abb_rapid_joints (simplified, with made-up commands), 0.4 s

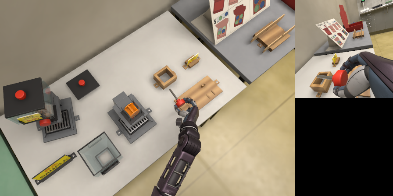R joints 26 10 101 105 -3 -49 43, 146 -670 921, 57 -62 -53, -75 -66 -4, 35, tips 12 16 104, 20 63 105, 5 63 105, -9 35 50, -18 34 45. Torso joints 716. Base. Camera 231 -334 1791, 6 -37 -93, -99 -14 -1
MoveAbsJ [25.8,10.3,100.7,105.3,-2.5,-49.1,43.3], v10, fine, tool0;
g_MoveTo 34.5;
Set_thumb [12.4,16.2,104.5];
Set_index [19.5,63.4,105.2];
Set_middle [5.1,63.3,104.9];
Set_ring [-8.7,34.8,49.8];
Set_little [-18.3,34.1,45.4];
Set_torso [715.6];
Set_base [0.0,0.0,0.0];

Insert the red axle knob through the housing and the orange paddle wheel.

MoveAbsJ [25.7,11.0,100.8,103.8,-2.7,-48.6,43.4], v400, fine, tool0;
g_MoveTo 20.1;
Set_thumb [13.3,21.2,104.0];
Set_index [20.0,61.5,104.5];
Set_middle [5.1,60.6,104.2];
Set_ring [-8.4,34.5,50.0];
Set_little [-18.0,34.0,45.4];
Set_base [16.1,93.8,5.0];
